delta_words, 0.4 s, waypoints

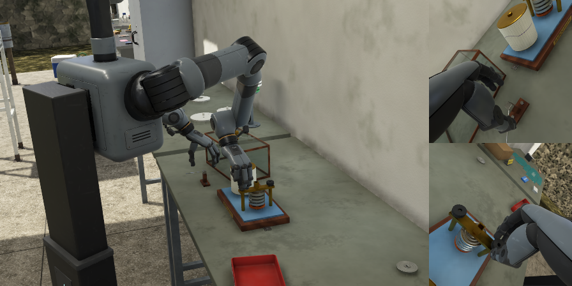R 56 705 1552, 0 100 0, 42 0 -91, 17, tips 17 27 123, 25 61 125, 6 60 125, -13 42 57. L -84 745 1859, 1 100 0, -99 1 17, 68, tips 17 -4 124, 27 -89 125, 6 -89 125, -16 -88 121. Base. Camera 837, -2 34 94, 100 6 0

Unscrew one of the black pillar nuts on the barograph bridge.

R right 1 away 2 ccw 51 close 15t501520494i499490497m500490496r500499500 L right 0 close 1t500500500i500499500m500500500r500500500
